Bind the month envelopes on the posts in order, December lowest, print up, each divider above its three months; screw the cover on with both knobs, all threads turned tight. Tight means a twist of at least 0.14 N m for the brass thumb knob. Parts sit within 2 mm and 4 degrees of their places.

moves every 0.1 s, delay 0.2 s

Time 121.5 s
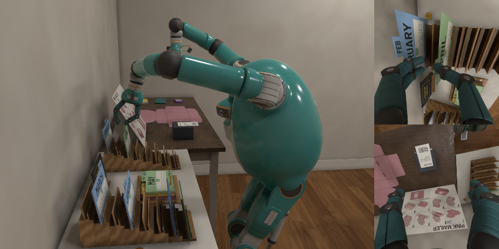C516 R485551665500600501498501400126t500425646i512574647m488574647e539521707 L434593577472596496595529512017t500502642i512468646m488468647e486525514

L501507500
L503513500
L504518500
L504520500
L504519500
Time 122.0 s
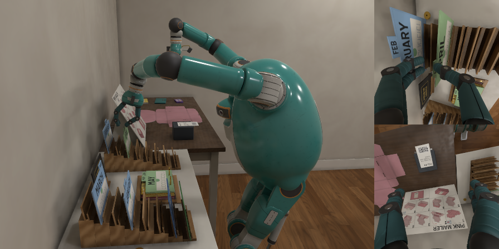C516 R485551665500600501498501400126t500425646i512574647m488574647e539521707 L435596577472596496595529511017t500502642i512468646m488468647e486527514

L503514500
L501508500
hold
L500500500
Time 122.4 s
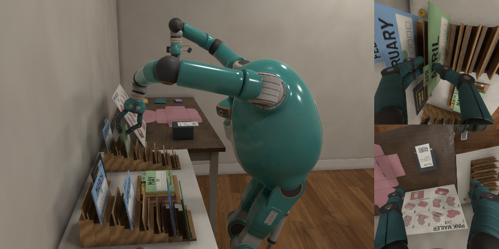C516 R485551665500600501498501400126t500425646i512574647m488574647e539521707 L436604576472596496595529512017t500502642i512468646m488468647e485530513

hold
Lt500495497i500509500m500509500
Li500509503m500510502
Li500509502m500510501
Li500511501m500511501
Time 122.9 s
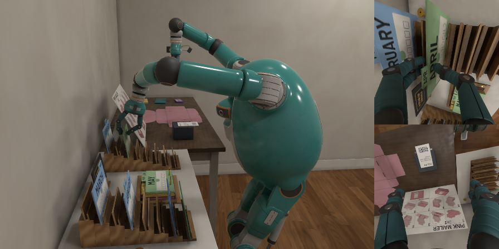C516 R485551665500600501498501400126t500425646i512574647m488574647e539521707 L437605576472596496595529511011t500500641i512471647m488472647e485531513

Li500513499m500513499
Li500514498m500513498
Li500514497m500515497
Lt500498499i500515496m500515496
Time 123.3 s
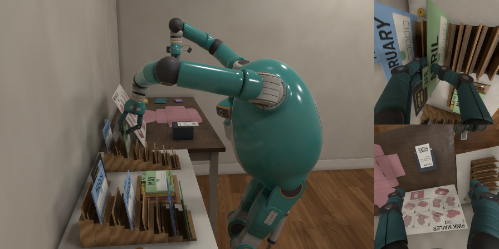C516 R485551665500600501498501400126t500425646i512574647m488574647e539521707 L437605576472596496595529512000t500498639i512483648m488483649e485531513

Li500516495m500517494
Lt500495499
Lt500492498
Lt500489497
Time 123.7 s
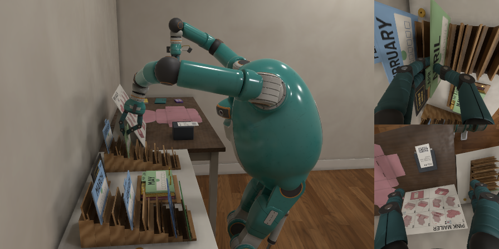C516 R485551665500600501498501400126t500425646i512574647m488574647e539521707 L436604576471596496595529512000t500501641i512488649m488488648e485530513

hold
L500501500
L499491500
L497479497500501499500
L496469486500501496500
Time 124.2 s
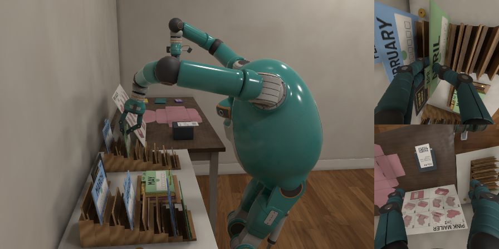C516 R485551665500600501498501400126t500425646i512574647m488574647e539521707 L436604576471596496595529512000t500499642i512487649m488487649e485530513

L498468474501500492500
L503480468502500488500
L508495465502500484500
L511505465501500481500
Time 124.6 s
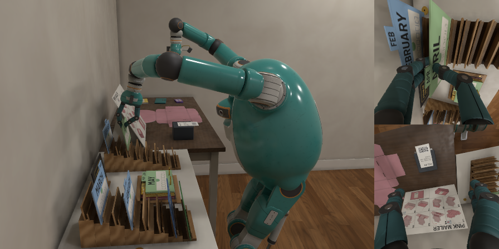C516 R485551665500600501498501400126t500425646i512574647m488574647e539521707 L436593571477597497597523511000t500499642i512487650m488487649e487526509

L513508466501500481500
L514510467502500481500
L514511466502500481500e501511486
L513512467502500481500
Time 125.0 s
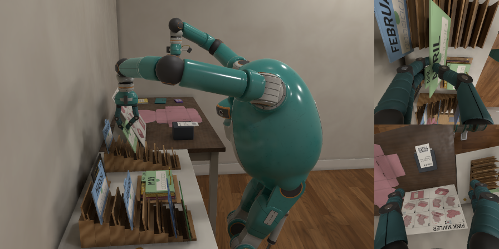C516 R485551665500600501498501400126t500425646i512574647m488574647e539521707 L441593556503600500599497512000t500499642i512487650m488487649e488529499

L513513468501500481500
L514515468501500481500
L514516468502500481500
L513519469502500481500
